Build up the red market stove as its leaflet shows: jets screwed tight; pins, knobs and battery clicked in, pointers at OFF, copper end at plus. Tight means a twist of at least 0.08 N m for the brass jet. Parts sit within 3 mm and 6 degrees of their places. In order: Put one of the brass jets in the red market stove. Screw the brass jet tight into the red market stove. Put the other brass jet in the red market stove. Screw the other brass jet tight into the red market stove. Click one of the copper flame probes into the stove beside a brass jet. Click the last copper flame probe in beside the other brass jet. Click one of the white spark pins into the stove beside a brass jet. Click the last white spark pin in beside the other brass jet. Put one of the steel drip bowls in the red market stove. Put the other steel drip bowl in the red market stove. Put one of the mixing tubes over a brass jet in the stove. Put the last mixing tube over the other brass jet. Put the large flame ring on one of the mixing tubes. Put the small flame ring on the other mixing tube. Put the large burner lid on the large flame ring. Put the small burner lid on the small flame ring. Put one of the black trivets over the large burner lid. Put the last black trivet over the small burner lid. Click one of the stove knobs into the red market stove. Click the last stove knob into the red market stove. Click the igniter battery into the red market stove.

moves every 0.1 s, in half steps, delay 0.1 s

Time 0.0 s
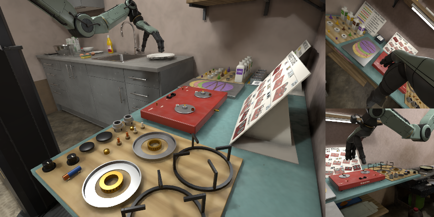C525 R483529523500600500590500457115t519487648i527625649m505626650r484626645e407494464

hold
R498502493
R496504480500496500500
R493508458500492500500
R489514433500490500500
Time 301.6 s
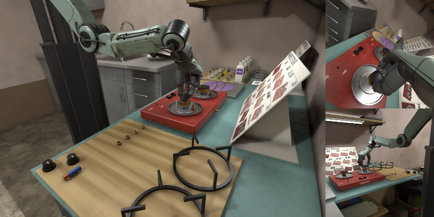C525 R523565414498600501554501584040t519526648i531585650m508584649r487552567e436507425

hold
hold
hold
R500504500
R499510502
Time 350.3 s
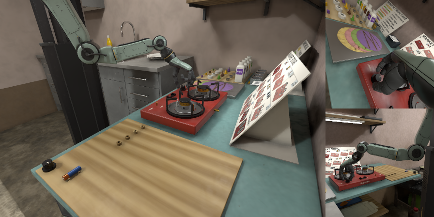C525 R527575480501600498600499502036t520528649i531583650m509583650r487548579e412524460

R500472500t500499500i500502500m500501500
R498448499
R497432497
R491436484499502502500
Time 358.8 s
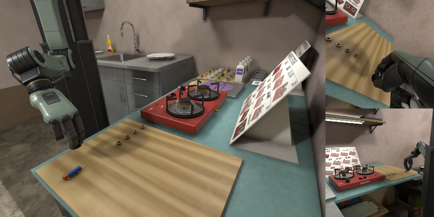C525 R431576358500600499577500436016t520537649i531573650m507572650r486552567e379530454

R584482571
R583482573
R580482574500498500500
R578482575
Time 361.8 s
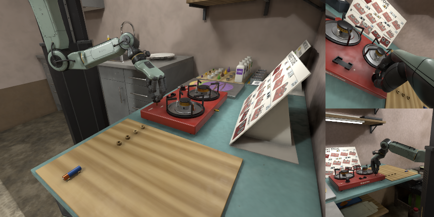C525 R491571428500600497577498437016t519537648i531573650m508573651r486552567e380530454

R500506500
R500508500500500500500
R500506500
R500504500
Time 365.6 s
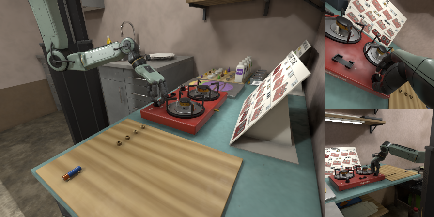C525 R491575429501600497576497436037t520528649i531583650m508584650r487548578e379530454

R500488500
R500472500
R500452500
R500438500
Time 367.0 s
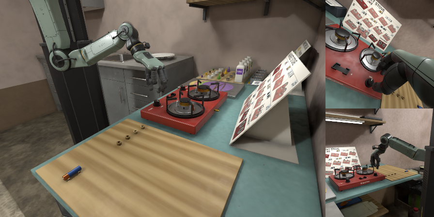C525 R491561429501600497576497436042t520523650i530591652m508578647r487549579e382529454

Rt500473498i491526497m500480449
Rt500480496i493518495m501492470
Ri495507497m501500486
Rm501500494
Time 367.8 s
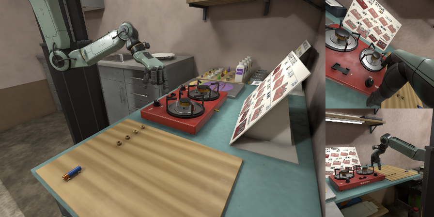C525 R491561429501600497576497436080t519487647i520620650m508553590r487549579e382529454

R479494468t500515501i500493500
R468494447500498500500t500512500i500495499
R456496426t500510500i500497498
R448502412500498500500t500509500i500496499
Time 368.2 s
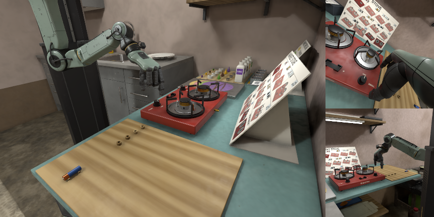C525 R486560420501600497577497436058t520504649i520610651m508553590r487549579e380530454

R445510407500496500500t500510500i500494500
R443518407t500510500i500491500
R443520407500498500500t500510500i500489500
R445520407500498500500t500509500i500490500
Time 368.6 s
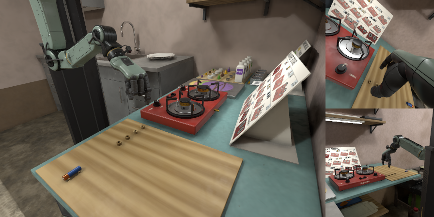C525 R473562399501600498578498438043t520515649i520602650m508553589r487549579e375529457

R445520407497498501500t500509500i500490500
R443522407497498501500t500509500i500490500
R443520407499498502500t500509500i500489500
R445520407499498502500t500509500i501489500
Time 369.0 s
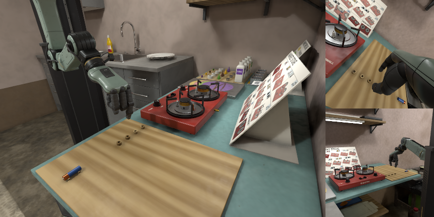C525 R461567379501600499580498440025t520526649i520589650m508553589r487549579e376529457

R445520407499498502500t500503500i500494500
R445520407500498500500t500504500i500494500
R443520407498498499500t500503499i500495499
R442520408497498501500t500501500i500498500
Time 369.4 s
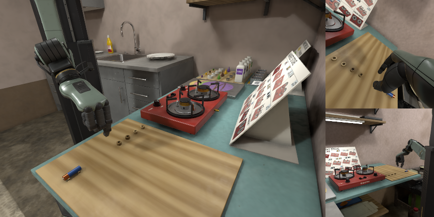C525 R450571361502600499581498441016t520532649i520581650m508553589r487549579e382529450

R446518412499498502500t500501500i500499500
R451516420499498502500
R461514434499498502500
R474508457
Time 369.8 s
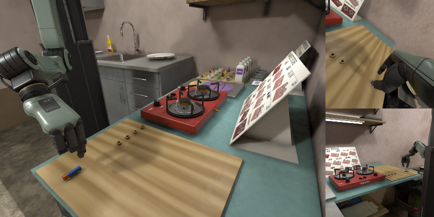C525 R437576340501600499582499443012t520534649i520578650m508553589r487549579e384528437

R486504478
R494502492
hold
hold
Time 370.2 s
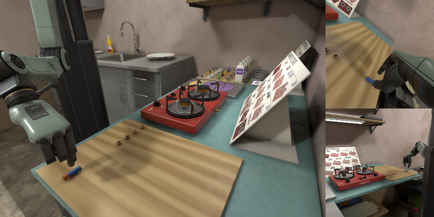C525 R434577335501600499583499444012t520534649i520578650m508553589r487549579e385527432

hold
hold
R500508500
R500518500
R500532500
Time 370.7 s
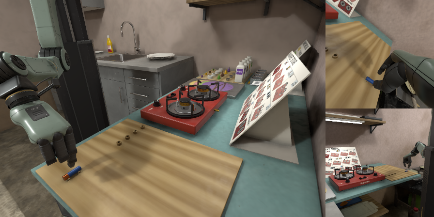C525 R434577335501600499582499443012t520534649i520578650m508553589r487549579e385527432

R500542500
R500540500501498498500
R500530500
R500520500
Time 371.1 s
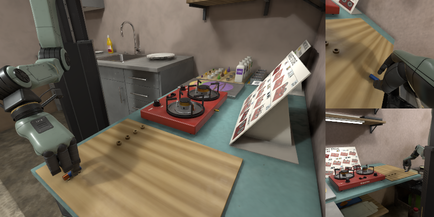C525 R434586335501600500583499444012t520534649i520578650m508553589r487549579e385527432

R499512502
hold
R500500500
Rt500502500i501497500
Rt500505500i501494500
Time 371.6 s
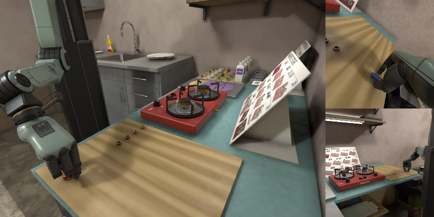C525 R434588335502600499583498444012t520534649i520578650m508553589r487549579e385527432

Rt500505500
Rt500505500i501494500
Rt500505500i501494500
Rt499505500i500494500
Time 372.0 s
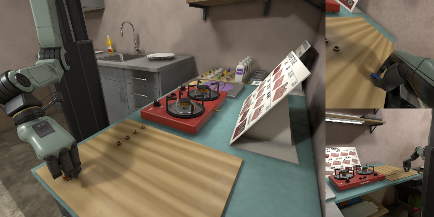C525 R434588335502600499583498444003t520540649i522571651m508553589r487549579e385527432

Rt499503500i500494500
Rt500504498i500496498
Rt501507497i501493497m500500496r500500497
Rr500500496
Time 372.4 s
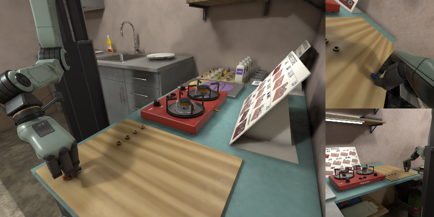C525 R434588335502600499583498444001t519541649i521569651m508553589r487549579e385527432

Rt501509498i501492498
Rm500500496r500500497
Rm500500496r500500497
hold
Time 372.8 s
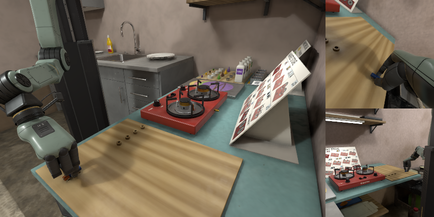C525 R434588335502600499583498444000t519542649i521569651m508553584r487549575e385527432

Rm500500496r500501497
hold
R500496500m500500497r500501497
R500490500
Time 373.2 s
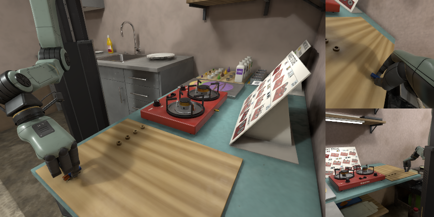C525 R434588335502600499583498444000t519542649i521569651m508553580r487550572e385527432

R500480500
R500472500m500501499r500501499
R500474500
R500482500
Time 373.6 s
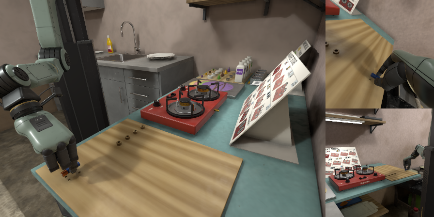C525 R434583335502600499583498444000t519542649i521569651m508553578r486550570e385527432

R500492500
hold
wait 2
R500498500
hold
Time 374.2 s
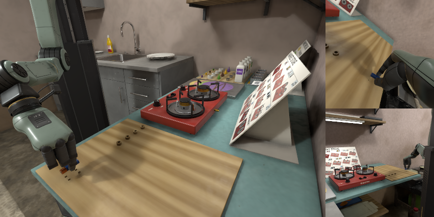C525 R434582335502600499583498444000t519542649i521569651m508554578r486551569e385527432

hold
hold
R506498508
R513496519
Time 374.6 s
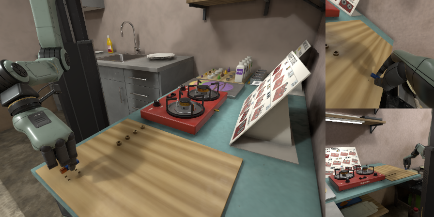C525 R434581335502600499583498444000t519542649i521569651m508554578r486551569e385527432

R521492537500502500500
R532488553
R544484570
R552482583
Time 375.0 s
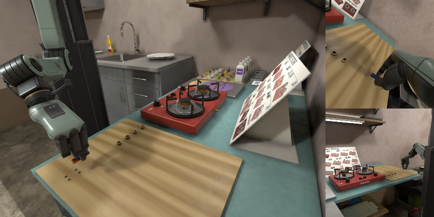C525 R440579345501600499582498443000t519542649i521569651m508554578r486551569e384528438

R554482588
R554480588
R554480588503500499500
R556482589
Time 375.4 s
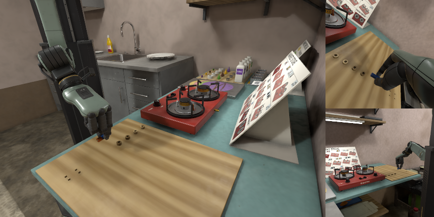C525 R452575364501600499582498443000t519542649i521568651m508554578r486551569e381529450

R556482589503502499500
R555480586
R555480586
R554480588
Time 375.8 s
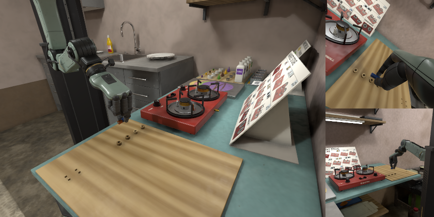C525 R463571381501600500582499442000t519542649i521568651m508554578r486551569e377529457

R554480588503500499500
R554480588
R556480589
R557480587503500497500
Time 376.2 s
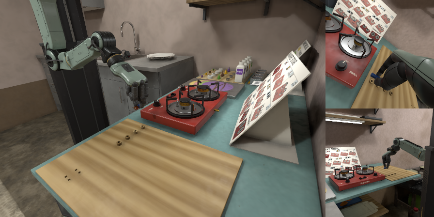C525 R477566403501600500581499442000t519542649i522568651m508554578r486551569e375529457

R557482587
R554482588
R554482588502500501500
R556484589
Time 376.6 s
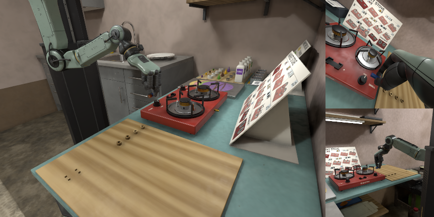C525 R489562422503600500581498441000t519542649i522568651m508554578r486551569e379530454

R556498589503500499500
R555512586
R552520583503500499500
R547524578
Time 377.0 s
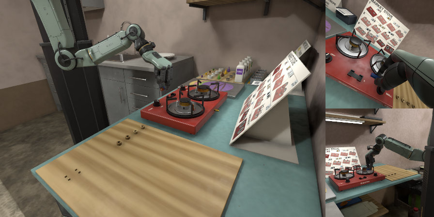C525 R502563442503600501581498441000t519542649i522568651m508554578r486551569e389529454

R537532559
R525538538503500499500
R511534518
R502526505
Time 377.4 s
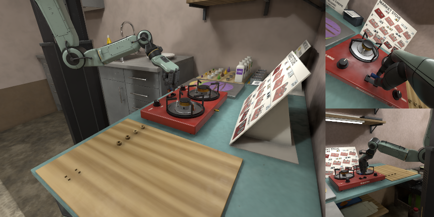C525 R509569453503600501580499441000t519542649i522568651m508554578r486551569e396528456

R498514499
hold
hold
hold
hold
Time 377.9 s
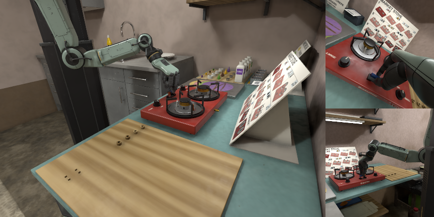C525 R509573454503600502581499441000t519542649i522568651m508554578r486551569e395528456

R500506500497500501500t502509498i502489497m500500499r500500499
R500512500497500503500t502510497i502489496r500501499
R500512500m500500498
R500512500r500501499
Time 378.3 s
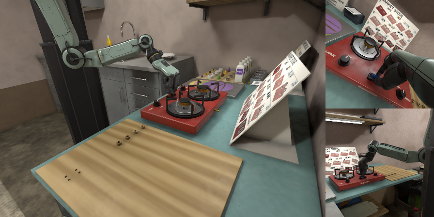C525 R509574454502600501581499441000t520542649i522567651m508554577r486551568e396528456

R500514500
R500514500
R499514502
R499516502
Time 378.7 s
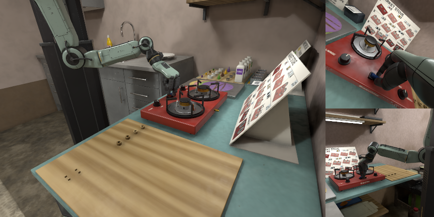C525 R509576454502600501580499441000t519541649i522567650m508554576r486552568e396528456

R500516500
hold
hold
R500506500
R500502500
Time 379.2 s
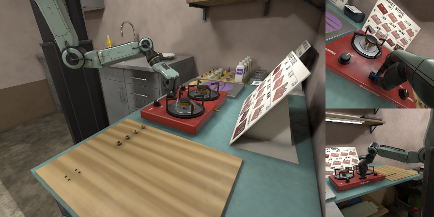C525 R509577454502600501580499441000t519541649i522567650m508554576r486552568e396528456

R500500500
R499498502
hold
R500498500
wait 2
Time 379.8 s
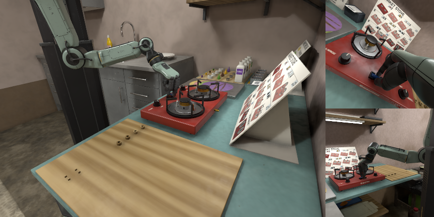C525 R509577454502600501581499441000t519541649i522567650m508554576r486552568e396528456

hold
R500496500
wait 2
Rt502508498i500495499m500500501
Rm500500502r500499502
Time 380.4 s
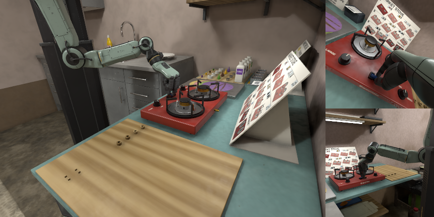C525 R509576454502600501581499441000t520543648i522565650m508554576r486552568e396528456

hold
Rm500499503r500499503
hold
Rt501505499i500496499
Rt500502500i500499500m500501499r500500499
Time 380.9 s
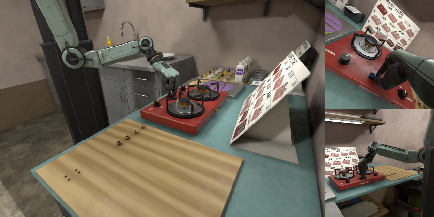C525 R509576454502600501581499441000t520544648i522565650m508553579r486551570e396528456

Rt500499500i500501500
hold
Rt500499500i500501500m500500499
Ri500502500
Rt500497500i499504500
Rt501492500i499510500m500500502r500499503
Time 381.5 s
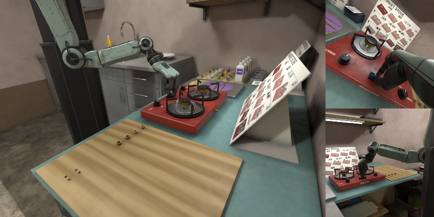C525 R509576454502600501581499441000t519542649i522567650m508554578r487551570e396528456

Rt500490499i498511499r500499506
Rt500494500i499507500m500497506r500499507
Rt500499500m500499504r500499506
Rt500502500r500499504
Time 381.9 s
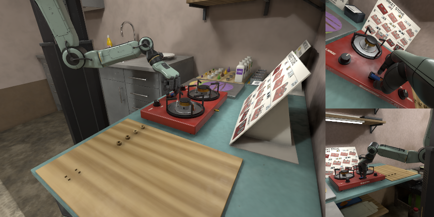C525 R509577454502600501581499441013t520533648i521577650m508553581r487550575e396528456

Ri500499500m500500503
Rm499500503r500500502
Rr500500501
Rm500500503
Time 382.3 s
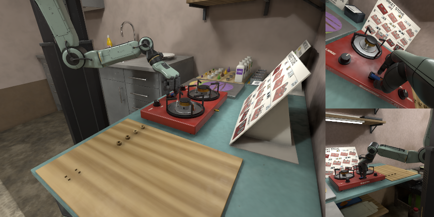C525 R509577454502600501581499441011t520535648i521577650m508552586r487549580e396528456

Rm500500503
R500498500
R500488500m500501502
R497476501
R490456499
R482438498t500498501i500503500
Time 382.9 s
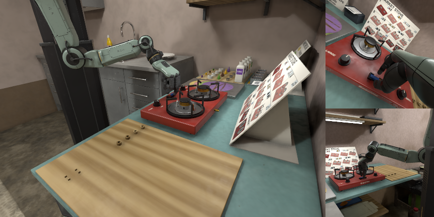C525 R509574454502600501581499441011t520535648i521577650m508552589r487549580e396528456

R465428497t500494501i499506500
R449424495t500491500i499509500
R447428495t500489500i499511500
R455440495t500488500i499511500
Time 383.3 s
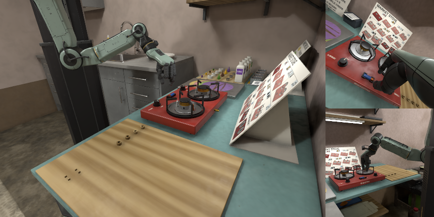C525 R501559453503600501581498441018t520530649i520583650m508553589r487549580e392529456

R470460496t500488500i500511500
R482476498t500488500i500511500
R492490499t500489500i500511500
Rt500491500i500509500
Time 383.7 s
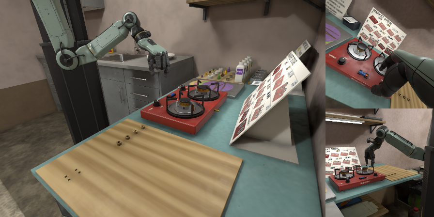C525 R494549452503600501581498441039t519516649i520596650m508553589r487549580e388529455

R498500499
hold
hold
hold
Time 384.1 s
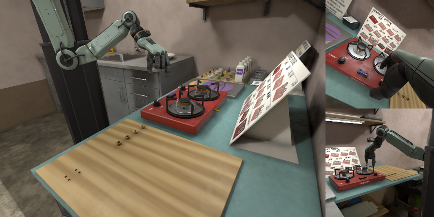C525 R494549452502600501581499441052t519507649i520605650m508553589r487549580e388529455

hold
hold
hold
hold
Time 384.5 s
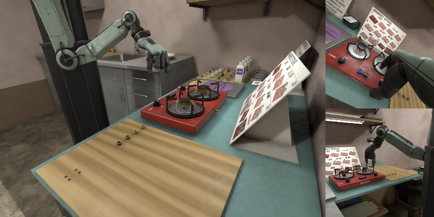C525 R494549452502600501581499441053t519507649i520605650m508553589r487549580e388529455

hold
hold
hold
hold
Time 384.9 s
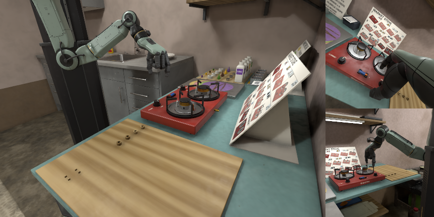C525 R494549452502600501581499441053t519507649i520605650m508553589r487549580e388529455

done
